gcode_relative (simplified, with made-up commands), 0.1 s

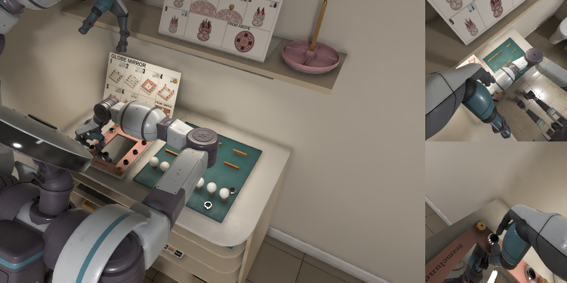R 551 359 34, 0 1 -100, -22 97 1, 14, tips 24 33 134, 26 79 136, 8 55 84. L 575 153 588, -68 0 -74, -71 27 65, 119, tips 21 14 152, 30 -130 154, 6 -130 154. Base. Camera -89 -512 1017, 65 28 -70, 42 -91 3

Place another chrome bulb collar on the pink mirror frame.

T1 G91 G1 X-0.1 Y0.4 Z-0.6 A0.0 B0.0 C0.0 S15.3
T1 M100 (thumb) -0.1 -1.1 0.1
T1 M100 (index) 0.0 0.9 0.0
